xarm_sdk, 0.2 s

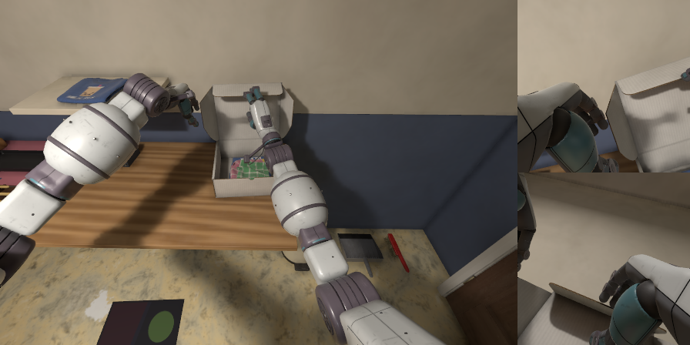R 968 35 1093, 92 35 -16, 16 3 99, 50, tips 21 23 153, 30 93 154, 5 95 154. L 918 231 1084, 35 -22 -91, -93 -17 -32, 51, tips 22 -22 153, 30 -94 154, 6 -94 154. Base. Head 0 43. Camera 165 0 1504, 73 0 -68, 0 -100 0
right.set_servo_cartesian([968.5, 35.1, 1093.1, 99.5, -1.7, 110.4])
right.set_gripper_position(360)
right.move_thumb(20.9, 22.9, 152.8)
right.move_index(29.9, 92.9, 154.4)
right.move_middle(5.5, 94.6, 154.3)
left.set_servo_cartesian([918.2, 231.4, 1084.0, -160.5, -15.5, -85.1])
left.set_gripper_position(365)
left.move_thumb(21.7, -22.3, 153.1)
left.move_index(30.0, -93.8, 154.2)
left.move_middle(6.1, -93.6, 154.4)
base.move(0.0, 0.0, 0.0)
head.move(0.0, 43.1)

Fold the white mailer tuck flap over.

right.set_servo_cartesian([967.2, 35.1, 1108.0, 99.5, -1.7, 110.4])
right.set_gripper_position(359)
right.move_thumb(21.0, 22.8, 152.8)
right.move_index(30.0, 92.1, 154.9)
right.move_middle(5.5, 94.3, 153.7)
left.set_servo_cartesian([918.4, 231.4, 1083.3, -160.5, -15.4, -85.0])
left.set_gripper_position(362)
left.move_thumb(21.5, -21.9, 153.2)
left.move_index(30.0, -93.7, 154.2)
left.move_middle(6.1, -93.6, 154.5)
base.move(0.0, -0.1, 0.0)
head.move(-0.2, 43.1)
